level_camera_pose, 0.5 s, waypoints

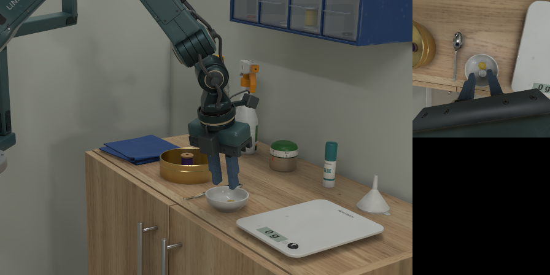R 47 446 1230, 14 97 20, 81 0 -59, 27. Camera 508, 1 28 96, 100 -2 0
R512612557514597520581500441027

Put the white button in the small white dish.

R512587557514597520580500441027
